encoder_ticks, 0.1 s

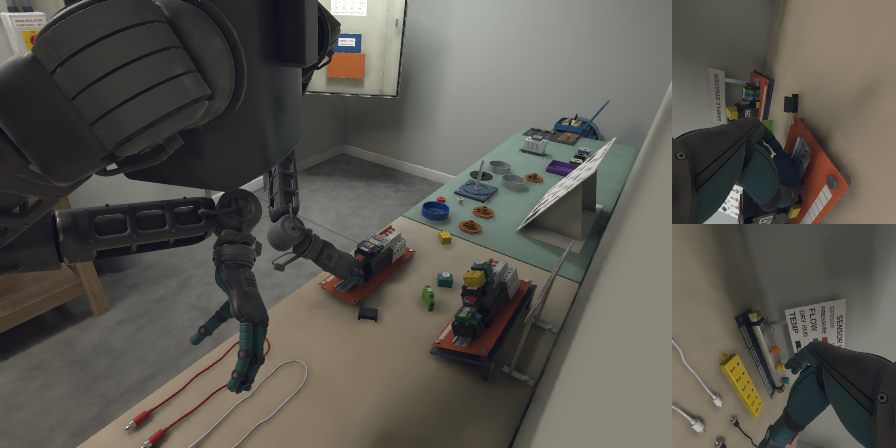R joints -60 12 -50 132 -85 -105 52, 33 -193 214, -34 -61 -72, 89 -45 -4, 96, tips 15 -12 123, 21 106 124, 4 106 125, -13 107 122. L joints -40 43 -50 110 -72 -68 58, 140 271 38, 29 64 -71, -90 43 2, 28, tips 13 -19 124, 16 -79 125, 7 -45 63, -10 -43 56. Torso joints 597. Base. Camera 284 -536 687, -19 84 -51, 97 24 2
1369,2190,1474,3552,1076,851,2640,96,15,-12,123,21,106,124,4,106,125,-13,107,122,1597,2540,1483,3303,1228,1280,2708,28,13,-19,124,16,-79,125,7,-45,63,-10,-43,56,597,0,0,2048

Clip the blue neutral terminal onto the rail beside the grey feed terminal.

1370,2190,1474,3552,1076,852,2640,96,15,-12,123,21,106,124,4,106,125,-13,107,122,1597,2541,1483,3306,1229,1280,2705,13,15,-43,118,18,-52,119,7,-45,62,-10,-43,55,598,0,0,2048
